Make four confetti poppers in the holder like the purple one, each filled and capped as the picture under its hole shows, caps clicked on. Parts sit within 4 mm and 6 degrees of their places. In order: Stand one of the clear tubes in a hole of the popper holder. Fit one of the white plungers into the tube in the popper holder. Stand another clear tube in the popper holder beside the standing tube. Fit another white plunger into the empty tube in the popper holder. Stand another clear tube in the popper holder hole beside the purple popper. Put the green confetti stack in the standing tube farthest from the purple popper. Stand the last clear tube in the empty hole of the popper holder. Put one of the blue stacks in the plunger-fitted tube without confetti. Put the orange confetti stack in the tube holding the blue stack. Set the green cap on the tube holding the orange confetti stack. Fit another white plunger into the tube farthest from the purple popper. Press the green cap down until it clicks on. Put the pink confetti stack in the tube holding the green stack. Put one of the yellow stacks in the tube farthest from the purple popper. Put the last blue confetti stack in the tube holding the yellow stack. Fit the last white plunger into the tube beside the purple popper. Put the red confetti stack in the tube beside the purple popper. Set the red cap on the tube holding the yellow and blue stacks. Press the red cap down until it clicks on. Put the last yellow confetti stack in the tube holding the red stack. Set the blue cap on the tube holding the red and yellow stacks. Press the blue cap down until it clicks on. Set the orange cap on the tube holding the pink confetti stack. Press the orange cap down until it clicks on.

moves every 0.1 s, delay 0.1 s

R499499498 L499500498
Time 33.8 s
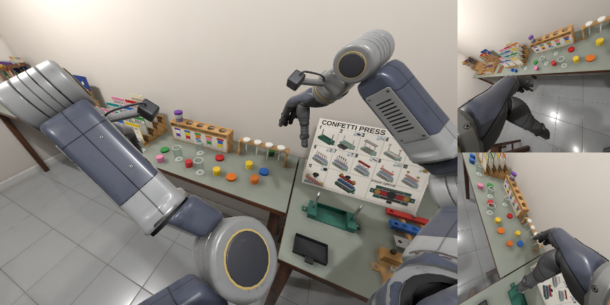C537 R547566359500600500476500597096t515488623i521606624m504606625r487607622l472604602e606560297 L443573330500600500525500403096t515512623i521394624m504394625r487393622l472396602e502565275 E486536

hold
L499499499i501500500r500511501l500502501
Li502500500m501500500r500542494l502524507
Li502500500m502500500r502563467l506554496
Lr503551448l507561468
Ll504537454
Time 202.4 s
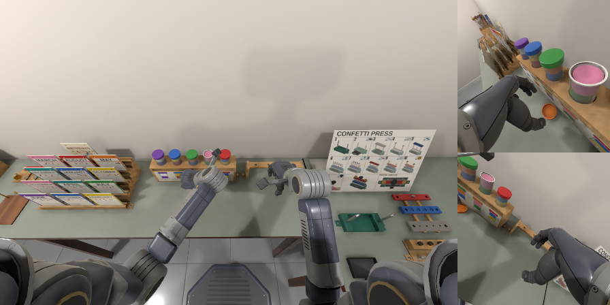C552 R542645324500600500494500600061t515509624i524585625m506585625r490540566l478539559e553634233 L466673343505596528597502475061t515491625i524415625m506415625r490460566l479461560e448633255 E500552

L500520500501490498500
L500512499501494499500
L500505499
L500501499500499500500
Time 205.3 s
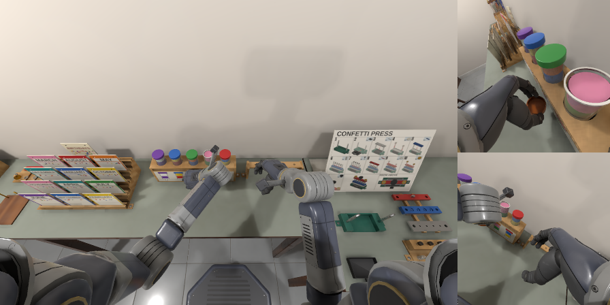C552 R528639324476597504485492598061t515509624i524585625m506585625r490540566l478539559e553634231 L466675347503595531600500492039t516481624i524430625m506424626r490460559l479460554e451631262 E500552

R474490498504494517500 L499461500500500498500
R474490497504493517500 L499469499500500494500
R474490497504493517500 L498477497500500490500t500488498i499504499m500508498r499499499l500499499
R475490497504493516500 L498483496501500486500t500491499i499503500m500507499
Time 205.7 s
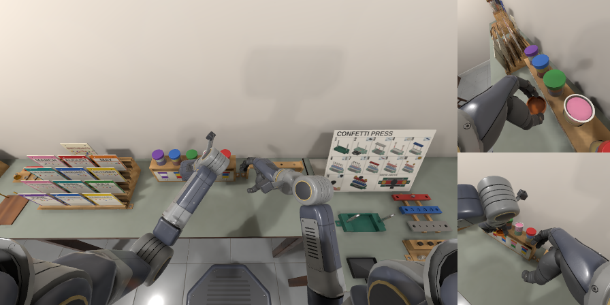C552 R515635323452587506478481596061t515509624i524585625m506585625r490540566l478539559e553634228 L466660347509595531599493492039t516481624i524430625m506424626r490459557l479459552e450631264 E500552

R474491497504493516500 L498487495501500483500r500499499l500499499
R473491497504493517500 L498488495500500482500r500498499
R472490498504493517500 L498489494500500481500
R472490498504493517500 L499490492500500481500
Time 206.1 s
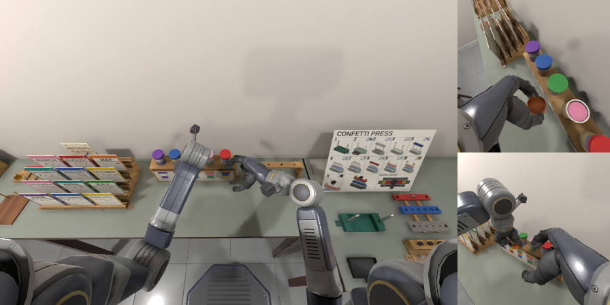C552 R503630322431572504474470592061t515509624i524585625m506585625r490540566l478539559e553633226 L466654345533589531594468492039t516481624i523430625m506424626r490457556l478458551e449632261 E500552

R471490498504494516500 L499491492500500482500
R470489497503494515500 L499493491500500482500
R474491497502495512500 L499494491500500482500
R485494498502498508500 L500494491500500482500
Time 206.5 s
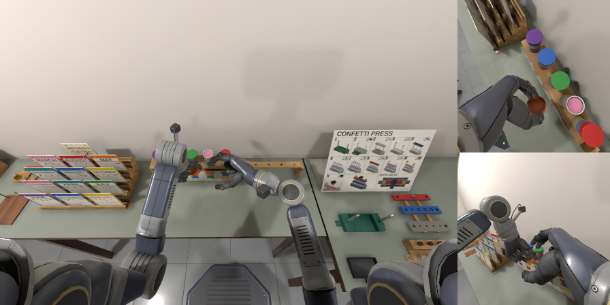C552 R489625321416554500474459587061t515509624i524585625m506585625r490540566l478539559e554633227 L467650342556576532582443492039t516481624i523430625m506424626r490457556l478458551e448633256 E500552

R493497498501499504500 L500494491501500482500
L500495490501500482500
L500495490500500482500
L500495491500500481500
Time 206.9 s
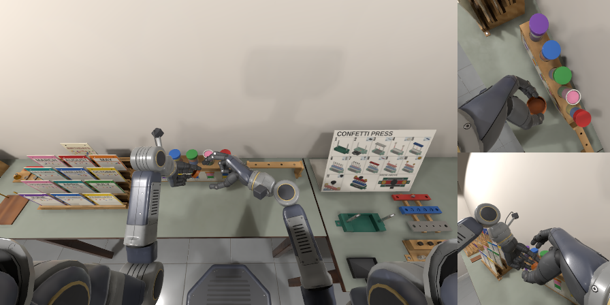C552 R486624321413550499474457586061t515509624i524585625m506585625r490540566l478539559e554634228 L468647338575558532563423492039t516481624i523430625m506424626r490457556l478458551e448634251 E500552

L500495491500500481500
L501495491500500482500
L501496491500501482500
L501496491500501482500
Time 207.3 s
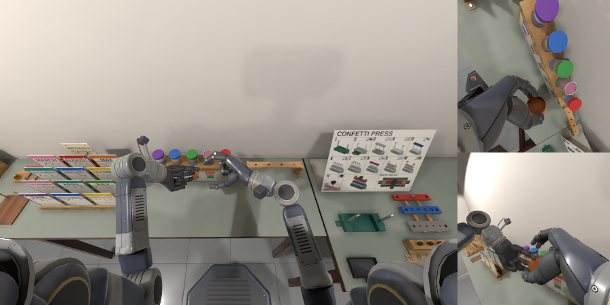C552 R486624321413550499475457587061t515509624i524585625m506585625r490540566l478539559e554634228 L468644334588534532538408492039t516481624i523430625m506424626r490457556l478458551e448634246 E500552

L501495491501500482500
L502495491501500482500
L502495490500500482500
L502495490500500482500
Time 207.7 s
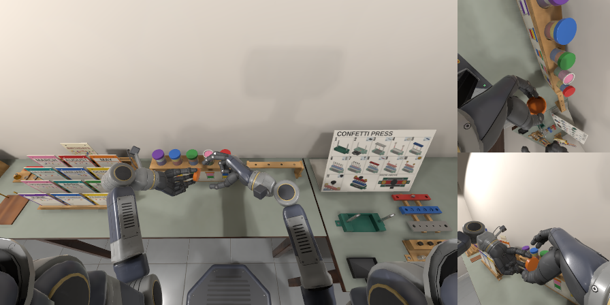C552 R486624321413550499475457587061t515509624i524585625m506585625r490540566l478539559e554634228 L469641331594508532512401491039t516481624i523430625m506424626r490457556l478458551e449635242 E500552

L503496490500500481500
L502495490500500481500
L502494490501500482500
L503494489500500482500
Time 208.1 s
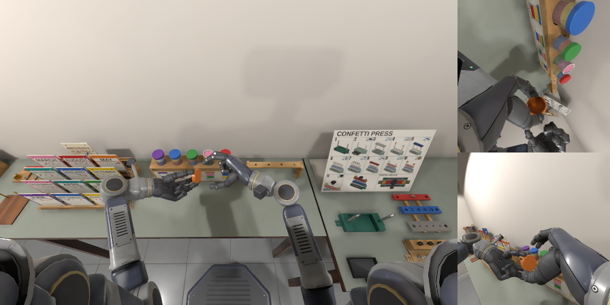C552 R486624321413550499475457587061t515509624i524585625m506585625r490540566l478539559e554634228 L470637327593481532483402491039t516481624i523430625m506424626r490457556l478458551e450635238 E500552

L504494488500501482500
L504494488501501482500
L503494490501500485500
L502495492500500489500
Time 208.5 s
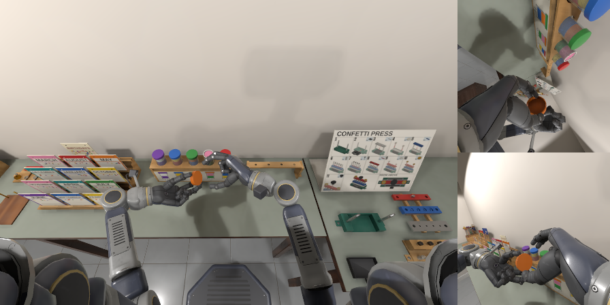C552 R486624321413550499475457587061t515509624i524585625m506585625r490540566l478539559e554634228 L471634322584456532457410491039t516481624i523430625m506424626r490457556l478458551e451634234 E500552

L502497495500500494500
L501499497500500498500
hold
hold
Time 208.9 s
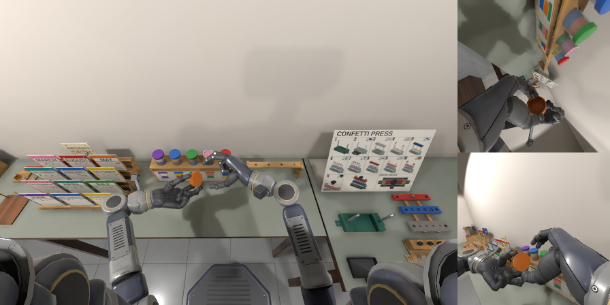C552 R486624321413550499475457587061t515509624i524585625m506585625r490540566l478539559e554634228 L471633321581450532450414491039t516481624i523430625m506424626r490457556l478458551e452634231 E500552

R499500499
R498501498501501500500
R495503497502503499500
R489507495503506499500
R484510494504508498500
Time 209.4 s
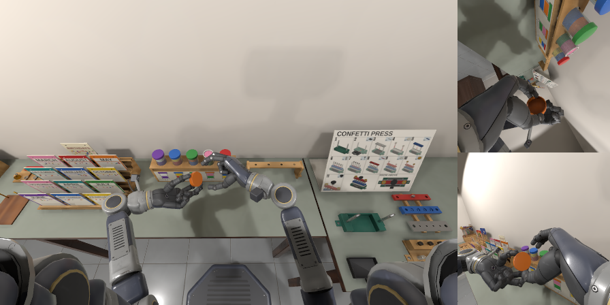C552 R484625321414550503477455586061t515509624i524585625m506585625r490540566l478539559e554633226 L471633321581450532450414491039t516481624i523430625m506424626r490457556l478458551e452634231 E500552

R483511496504507498500
R484510499t500505500i500495500m500496500
R488507501t500506500i500494500m500495500
R494503501t500506500i500494500m500495500
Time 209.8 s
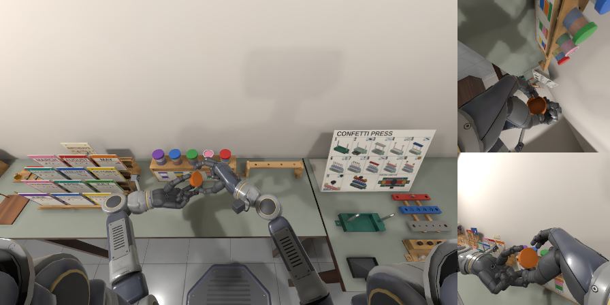C552 R477630321415552512483452586057t515511624i524582625m506583625r490540566l478539559e556633223 L471633321581450532450414491039t516481624i523430625m506424626r490457556l478458551e452634232 E500552

R498502499t500505500i500495500m500495500
Rt500504500i500495500m500495500
R500499498i500495500m500495500
Rt500499500i500501500m500495500
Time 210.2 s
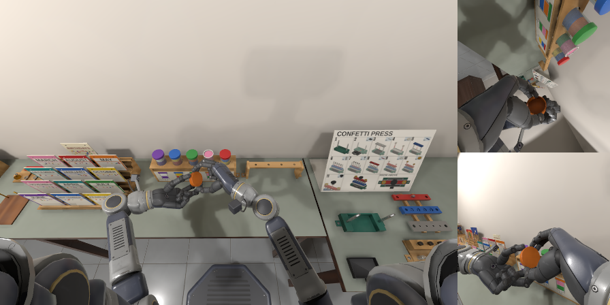C552 R476631321415552512483452586046t515516624i524577625m506577625r490540566l478539559e556633224 L471633321581450532450414491039t516481624i523430625m506424626r490457556l478458551e452634231 E500552

Rm500495500
Rt500504500i499498500m500499500r500500499
Rt501510499i499494500m500497499r500500497l500501498
Rt501516498i499492499m500495498l501500497
Rm500494498r500500497l501501497 Lt500493499i500502500m501505499
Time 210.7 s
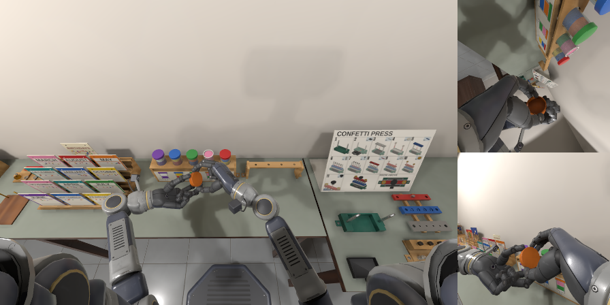C552 R476630321415552512483452586044t515516624i524576625m506575625r490540565l478539559e556633224 L471633321581450532450414491039t516481624i523430625m505424626r490457556l478458551e452634231 E500552

Rt501515498i499492499m500493498r500500497l501501497 Lt500498500i500501500m500502500
Rr500500497 Lt500501500i500499500m500499500
Rr500500497l500500498 Lt500502500i500497500m500498500
Rr500500497l500500498 Lt500503500i500496500m500497500
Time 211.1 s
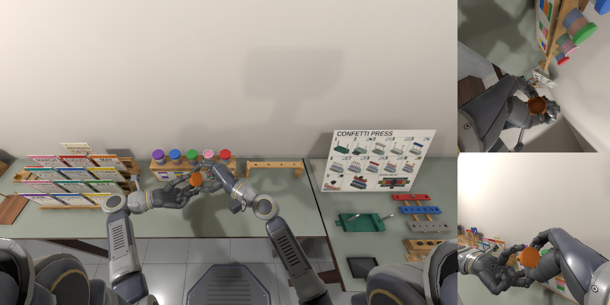C552 R476630321415552512483452586043t515517624i524575625m506574625r490540561l479540555e556633224 L471633321581450532450414491041t516482625i523430626m506423626r490457556l478458551e452634231 E500552

Lt500504500i500495500m500496500
Rr500501497l500501498 Lt500511500i500486500m500489499r500502504l501502502
Lt500509500i500487500m500493499r500501503l500501503
Lt499506500r500502507l501502506
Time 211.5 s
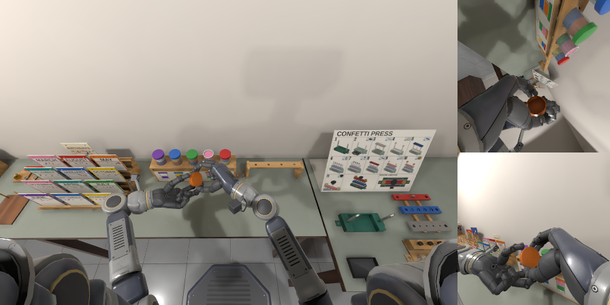C552 R476630321415552512483452586043t515517624i524575625m506574625r490540558l479540553e556633224 L471633321581450532450414491053t516488625i524423626m506417626r490458557l478459551e452634231 E500552

Rr499501499l500501499 Lr500500504
Lm501500500r500500504l500500503
Lr500500502l500500502
Rr500502499 Lr500500502l500500502
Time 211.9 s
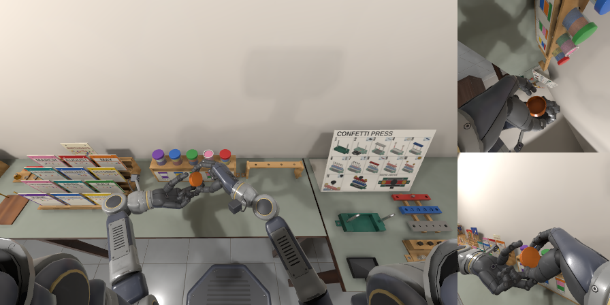C552 R476630321415552512483452586043t515517624i524575625m506574625r490542557l478542551e556633224 L471633321581450532450414491065t515494625i524414626m506413625r490459563l478460557e452634231 E500552

L499501498
L495503497r500501501
L488507494r500501501
L481511492
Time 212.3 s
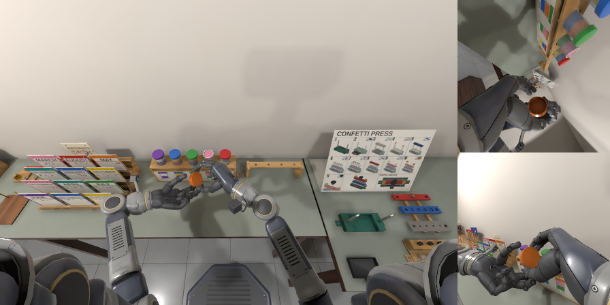C552 R476630321415552512483452586043t515517624i524575625m506574625r490543556l478542551e556633224 L469634320581450532450414491065t515494625i524413626m507413625r490459565l478461559e452634232 E500552

L478513490r500500501
R501500499 L479513490
R504499499500500499500 L485509493
R509499499499501496500 L493504497
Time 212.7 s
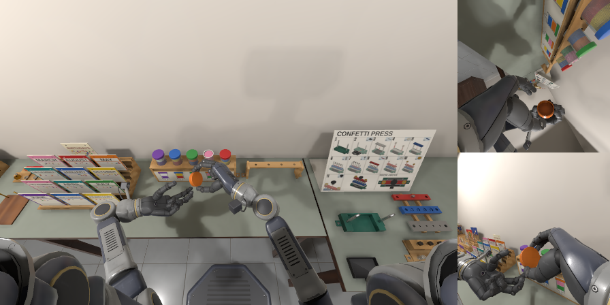C552 R476631321415552512483452586043t515517624i524575625m506574625r490543556l478542551e556633224 L460640316581450532450414491065t515494625i524413626m507413625r490460566l478460559e452634234 E500552

R519498499498501491500 L498501498
R527498499498501486500
R529497500497501483500
R529497500496502482500
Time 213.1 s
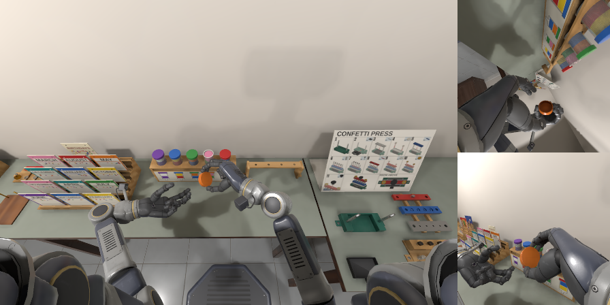C552 R485630321425565511477458588043t515517624i524575625m506574625r490543556l478542551e556633223 L459640316581450532450414491065t515494625i524413626m507413625r490460566l478460559e452634235 E500552

R528498500496502482500
R526498500497501482500
R525497500497501481500
R525498500497502481500
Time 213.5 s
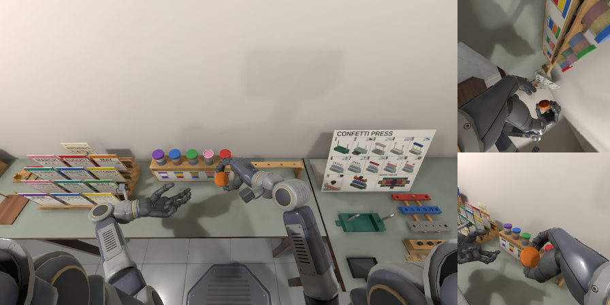C552 R498630321446584509469470590043t515517624i524575625m506574625r490543556l478542551e555634228 L459640316581450532450414491065t515494625i524413626m507413625r490460566l478460559e452634235 E500552

R525498500497502482500
R525498500496502482500
R526499499496501481500
R527499499496501481500
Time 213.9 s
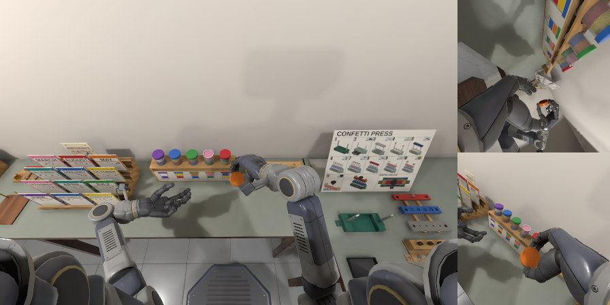C552 R510630321472596505466485593043t515517624i524575625m506574625r490543556l478542551e555635237 L459640316581450532450414491065t515494625i524413626m507413625r490460566l478460559e452634235 E500552

R528499500497501482500
R527499500497501484500
R520499499498501489500
R512499499499501494500
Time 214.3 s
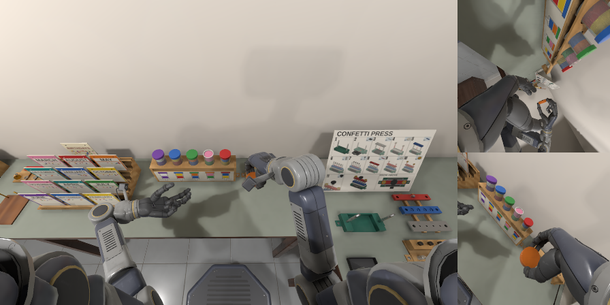C552 R523630321496600501465498594043t515517624i524575625m506574625r490543556l478542551e555634246 L459640316581450532450414491065t515494625i524413626m507413625r490460566l478460559e452634235 E500552

hold
hold
hold
L500499499500500502500
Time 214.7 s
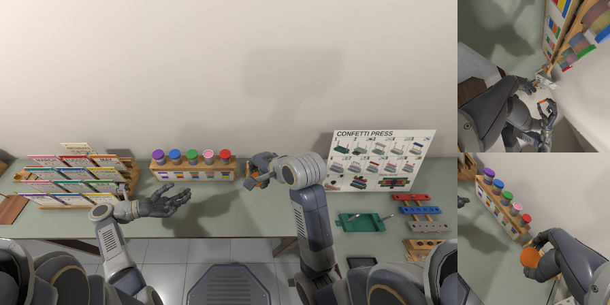C552 R525630321500600500466500594043t515517624i524575625m506574625r490543556l478542551e555634248 L459640316581450532450414491065t515494625i524413626m507413625r490460566l478460559e452634235 E500552

L499499500500500505500
L498498500500500509500
L497497500500500514500
L497497500500500516500
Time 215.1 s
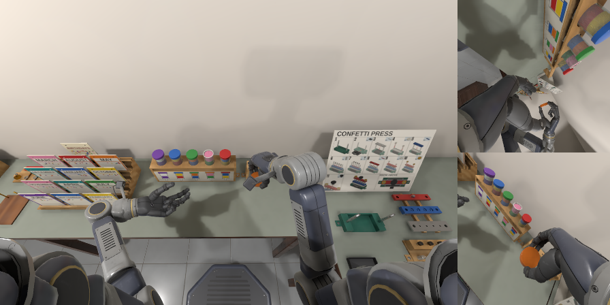C552 R525630321500600500466500594043t515517624i524575625m506574625r490543556l478542551e555634248 L459640316585459532460409491065t515494625i524413626m507413625r490460566l478460559e452634235 E500552

L498496499500500517500
L498496499500500518500
L498497500500500518500
L498497500500500517500
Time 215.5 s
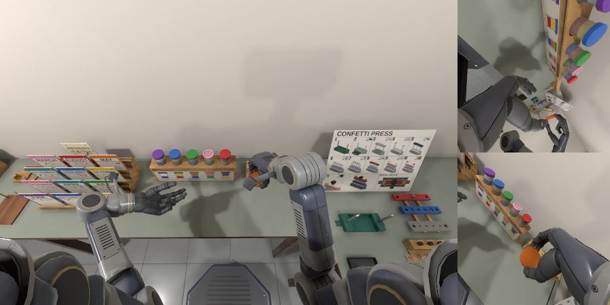C552 R525630321500600500466500594043t515517624i524575625m506574625r490543556l478542551e555634248 L458640316593483532485401491065t515494625i524413626m507413625r490460566l478460559e452634235 E500552

L498496500500500517500
L499496500500500518500
L499497500500500518500
L499497500500500517500
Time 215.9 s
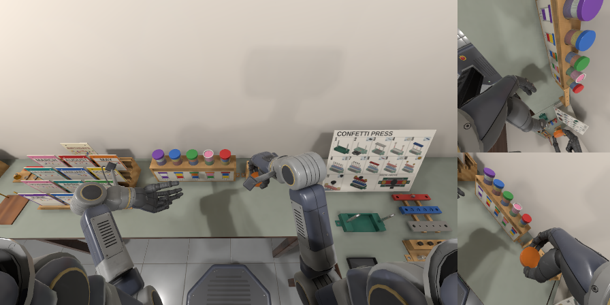C552 R525630321500600500466500594043t515517624i524575625m506574625r490543556l478542551e555634248 L457640317594509532512401491065t515494625i524413626m507413625r490460566l478460559e451634235 E500552

L499496500500500517500
L499496499500500518500
L500497499500500518500
L500497500500500518500
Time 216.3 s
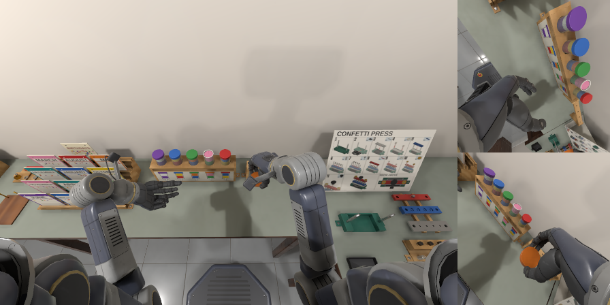C552 R525630321500600500466500594043t515517624i524575625m506574625r490543556l478542551e555634248 L456639317588534532539408491065t515494625i524413626m507413625r490460566l478460559e451634236 E500552

L500497500500500518500
L500497499500500518500
L500497499500500517500
L500497500500500517500
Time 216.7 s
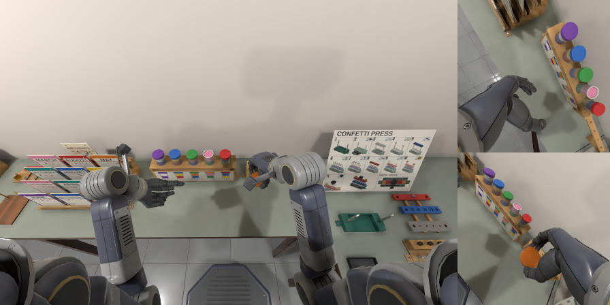C552 R525630321500600500466500594043t515517624i524575625m506574625r490543556l478542551e555634248 L455639317576557532562422491065t515494625i524413626m507413625r490460566l478460559e450635237 E500552

L501497500500500518500
L501498500499500518500
L500498500499500518500
L500498500500500518500
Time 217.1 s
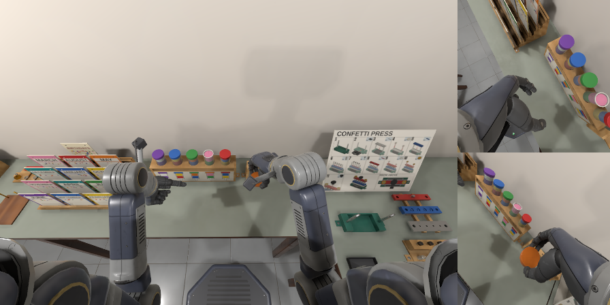C552 R525630321500600500466500594043t515517624i524575625m506574625r490543556l478542551e555634248 L454639318557576531581442492065t515494625i524413626m507413625r490460566l478460559e448635239 E500552

L501498499500500517500
L501498499500500517500
L500498500500500518500
L500499500500500518500
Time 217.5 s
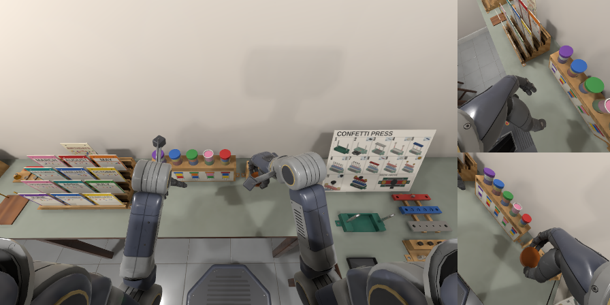C552 R525630321500600500466500594043t515517624i524575625m506574625r490543556l478542551e555634248 L454639318535588531594466492065t515494625i524413626m507413625r490460566l478460559e448635241 E500552

L500499500500500517500
L500499500500500516500
L500499500500500515500
L500499499500500511500e504500500
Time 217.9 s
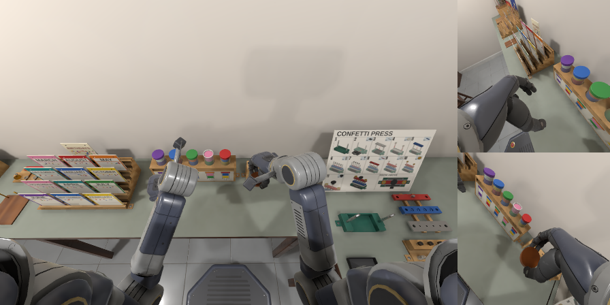C552 R525630321500600500466500594043t515517624i524575625m506574625r490543556l478542551e554634248 L453638318511594531599491492065t515494625i524413626m507413625r490460566l478460559e448635243 E500552

L500499499500500507500
L500500499500503503500
L498500500499506502500
L497499500498510502500
